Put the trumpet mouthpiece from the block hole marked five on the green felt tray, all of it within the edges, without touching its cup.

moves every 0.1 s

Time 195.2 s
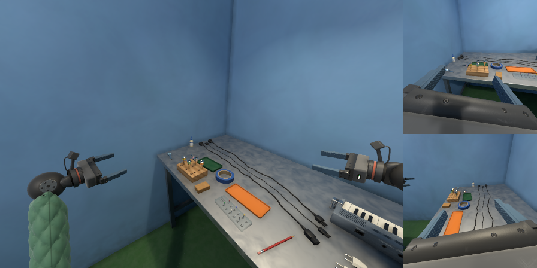C521 R613575377435516574573487567110e693548220 L411585388564507577573528437110e402684280

R499498499 L499499499
L500499500
L501500501500500500494
L505502504499500500500
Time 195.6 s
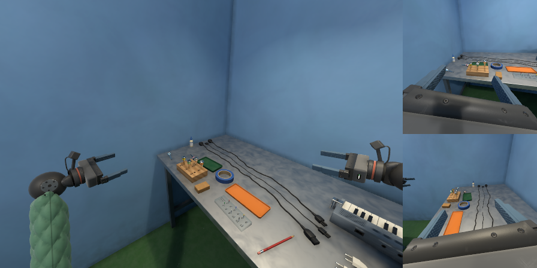C521 R613575377435516574573487567110e693548220 L411585389564508577573528437104e402684280

R499499498 L510505509497501500487
L516509515495501501500
L523512522493502501488
R499498499 L529514526492502501500
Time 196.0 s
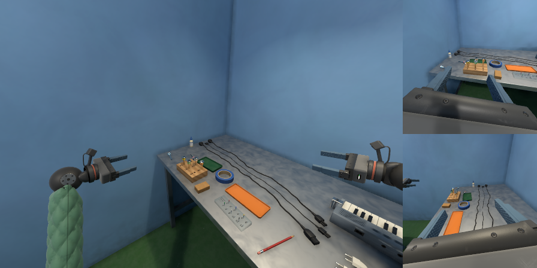C521 R613575377435516574573487567110e693548220 L421590398565515574571523433081e404682284

L531516528491502501488
L532516529491502501500
L533516530491502501488
L533517530491502501500
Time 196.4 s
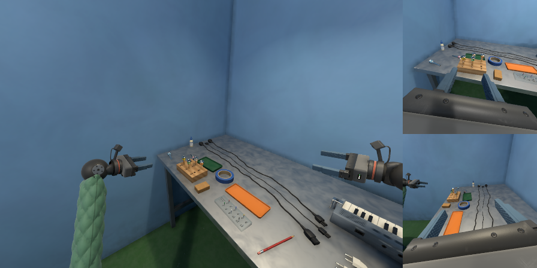C521 R613575377435516574573487567110e693548219 L433597409567525570568515429058e408680292

L533516530491502501488
L533517529491502502500
L534517529491502502492
L532517528492502501500
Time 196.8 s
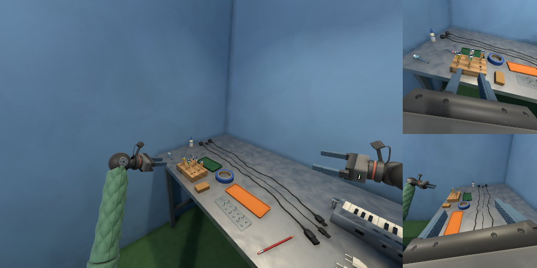C521 R613575377435516574573487567110e693548219 L451606425569537562565505425038e413675301

L530519527493502501497
L527521525494501501500
L526525522496500500500
L521523517
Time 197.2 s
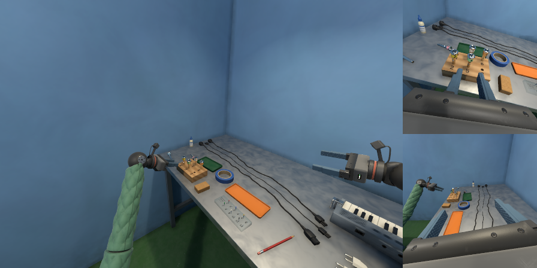C521 R613575377435516574573487567110e693548219 L462615434570542558564500423035e420673307

L516521513500500500500
L511515509
L506509505
L503504503
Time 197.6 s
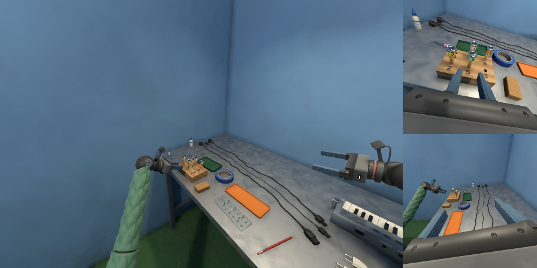C521 R613575377435516574573487567110e693548219 L467623439570542558564500423035e424674306

hold
hold
hold
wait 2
L498497498
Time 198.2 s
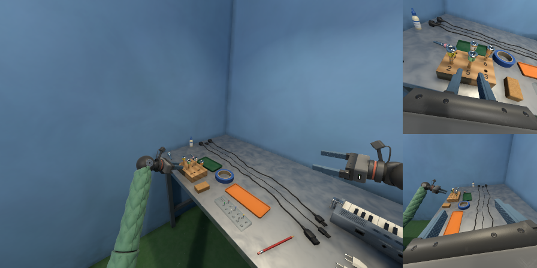C521 R613575377435516574573487567110e693548219 L468623440570542558564500423035e424674306

hold
hold
L499498499
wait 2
L501500501
L504503504
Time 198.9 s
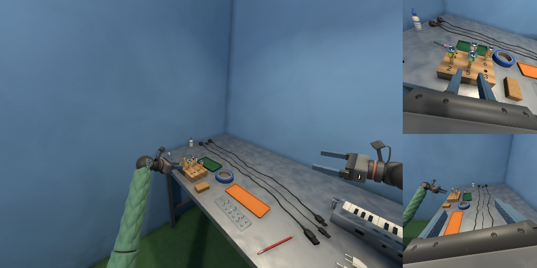C521 R613575377435516574573487567110e693548219 L467623439570542558564500423035e424674306

L509506507
L513508510
L516509513
L516509513
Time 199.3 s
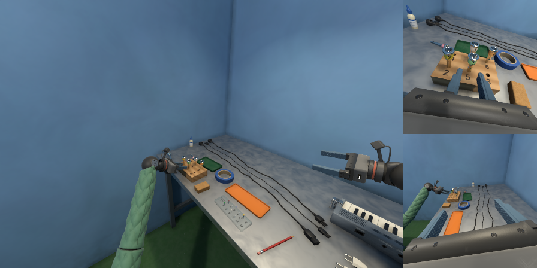C521 R613575377435516574573487567110e693548219 L472626444570542558564500423035e428673308

L514509511
L511506510500500500500
L508503507
L505502504
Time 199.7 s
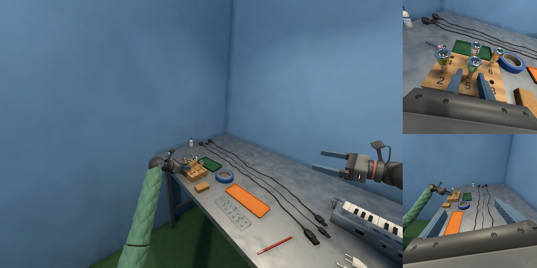C521 R613573377435516574573487567110e693546219 L480629449570542558564500423035e432670310

hold
hold
L499498499500500500466
hold
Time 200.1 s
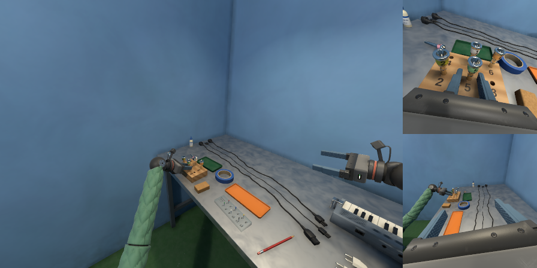C521 R613573377435516574573487567110e693546219 L480629450570542558564500423034e433670310

hold
hold
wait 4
L499497499500500500508
L499495499
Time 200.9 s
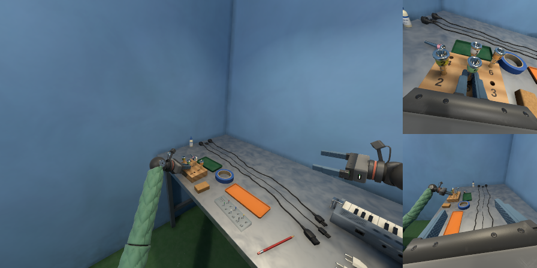C521 R613573377435516574573487567110e694546219 L480629450570543558564500423012e433670310

L499488499
L499480499
L499471499
L500464499
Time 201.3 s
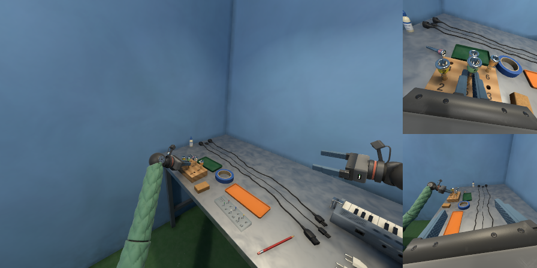C521 R613573377435516574573487567110e694546219 L480621450570543558564500423013e433667313

L500462499500501501500
L501463500500502502500
L502470502501504505500
L504478503501506508500
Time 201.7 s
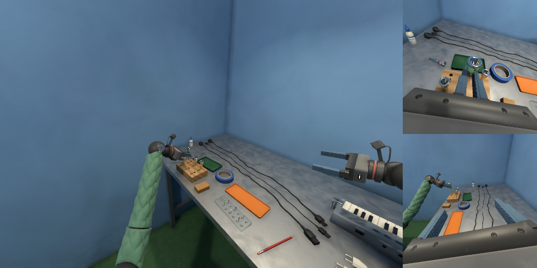C521 R613573377435516574573487567110e693546219 L481608450570544556562502422013e432660322

L506485505501508511500
L508491506501510513500
L509495506501511513500
L508496506501511514500
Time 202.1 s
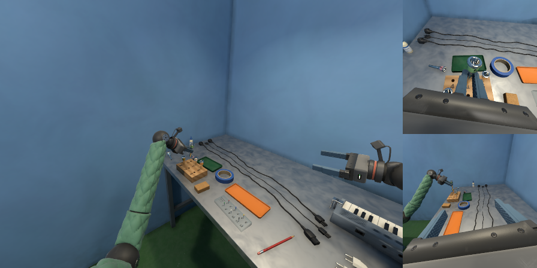C521 R613573377435516574573487567110e694546218 L485603453567558546548514413013e427650332

L508496506501511514500
L508496506501511514500
L508496507501511515500
L509495507501511515500
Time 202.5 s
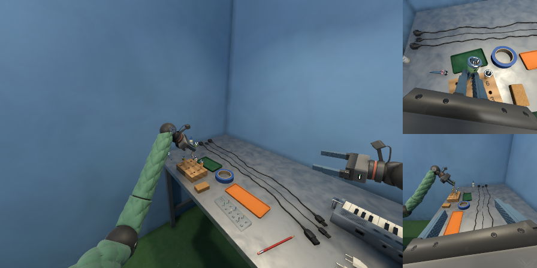C521 R613573377435516574573487567110e694546218 L489602456560571536528524407013e424638340

L509496506501512515500
L509496506501512515500
L508497506501511514500e502469518
L509498507502511514500
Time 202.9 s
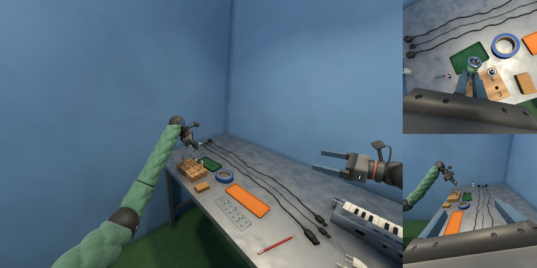C521 R613573376435516574573487567110e693546218 L494602460548583528505529404013e424625348

L508503507502511514500
L508507507501511514500
L508512506501511514500
L509515506501511514500
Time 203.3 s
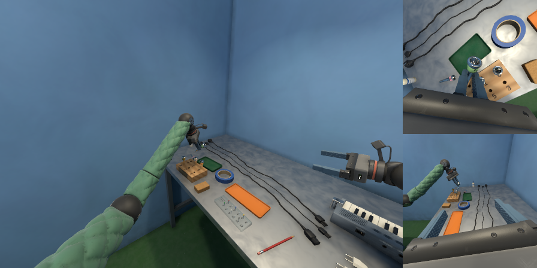C521 R613573376435516574573487567110e693546218 L498606463532592522482529406013e426615353

L508516507502511515500
L508517506502511515500
L508517506501511514500
L508518507501511514500
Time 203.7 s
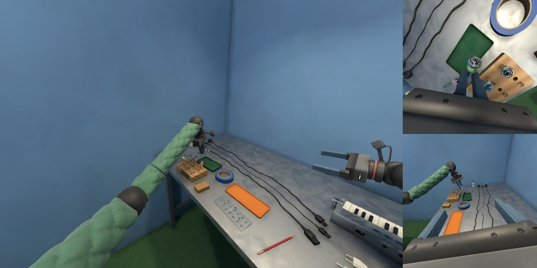C521 R613573376435516574573487567110e693546218 L501613466517597520462525411013e431608356

L509517507501511515500
L509517506501511514500
L508516506502511514500
L508517506502511514500
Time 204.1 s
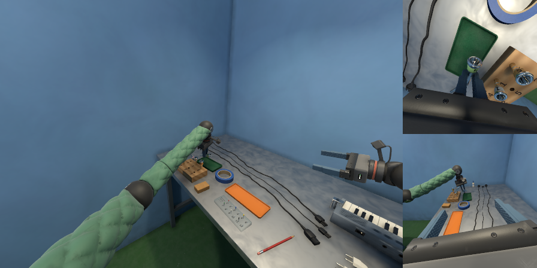C521 R613573376435516574573487567110e693546218 L505622470498598520443515419013e438602359

L508516506501510513500
L507514506501509512500
L506511504501508510500
L503507503501506507500
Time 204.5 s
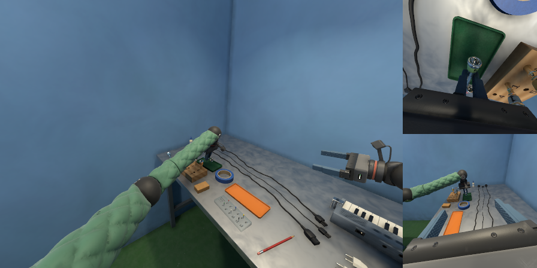C521 R613573376435516574573487567110e693546218 L509631473481595523429502430013e445599359

L502503501501504504500
L501500499
hold
L499498499500500500500
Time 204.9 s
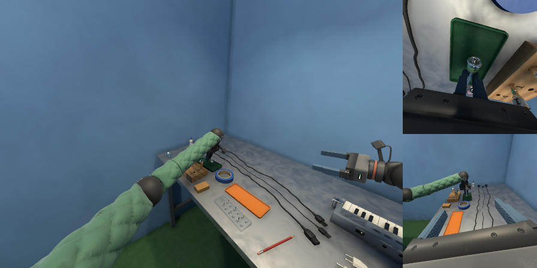C521 R613573376435516574573487567110e693546218 L510632474478594525426500433013e447598359

hold
hold
L501502498
L502506497e511496501
L502509497
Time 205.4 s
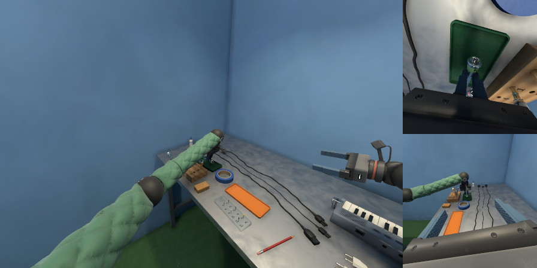C521 R613573376435516574573487567110e693546218 L511634474478594524426500433013e447599359

L501509498
L502510498
L501507498
L499504498
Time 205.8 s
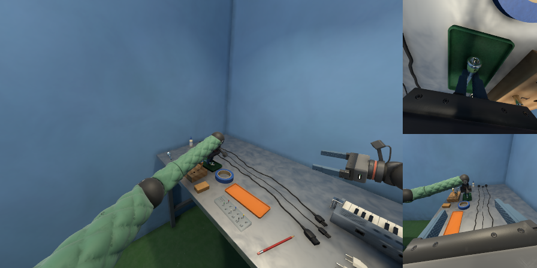C521 R613573376435516574573487567110e693546218 L512639473478594525426500433013e448600359

hold
L499499499
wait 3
L499499498500500500515
hold
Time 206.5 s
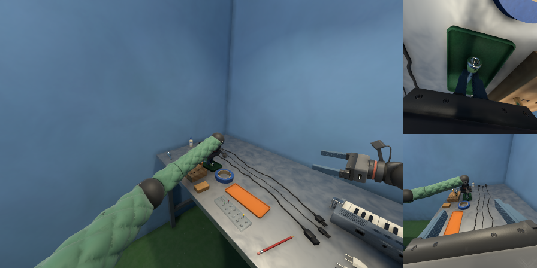C521 R613573376435516574573487567110e693546218 L512639473478594525426500433013e448601359

hold
hold
hold
hold
L500494498500500500503
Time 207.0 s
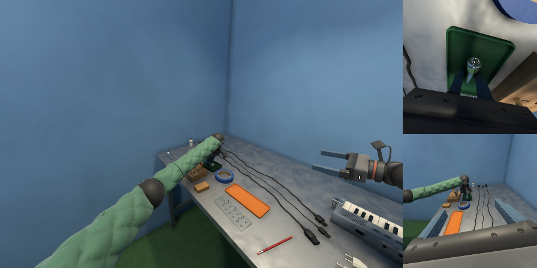C521 R613573376435516574573487567110e693546218 L512640473478594525426500433028e448601359

L501488496
L504478493500500500510
L507466491
L509459489500500499520
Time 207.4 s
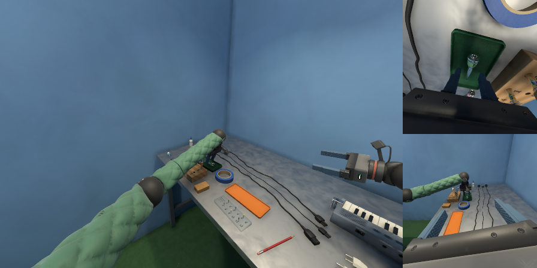C521 R613573376435516574573487567110e693546218 L514631471477594524426500433041e447598359

L509456488
L507461489500500500509
L505472492e510484503
L503484495
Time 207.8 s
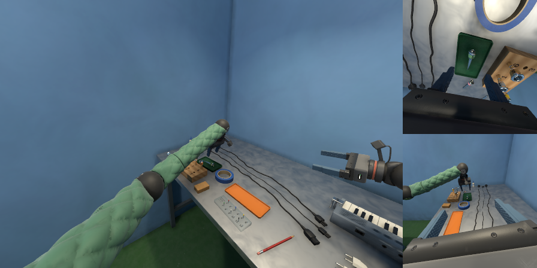C521 R613573376435516574573487567110e693546218 L517615467478594525426500433070e447593361

L501492498
hold
hold
hold
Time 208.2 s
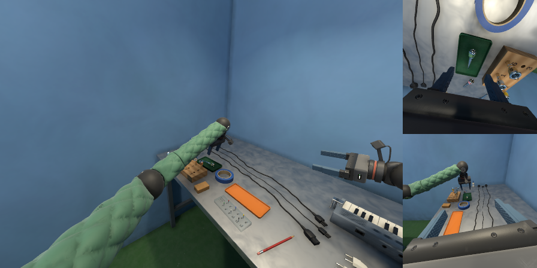C521 R613573376435516574573487567110e693546218 L518614467478594524426500433070e448592361

hold
hold
hold
hold
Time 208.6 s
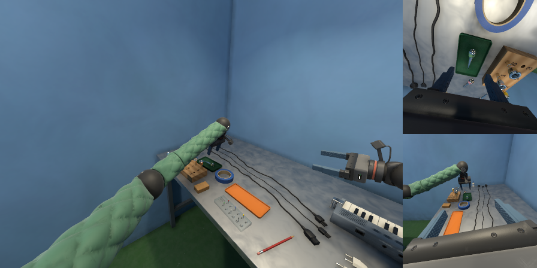C521 R613573376435516574573487567110e693546218 L518614467478594524426500433070e448592361

hold
hold
hold
hold
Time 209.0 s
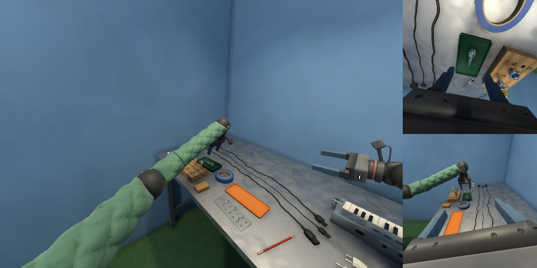C521 R613573376435516574573487567110e693546218 L518614467478594524426500433070e448592361

done
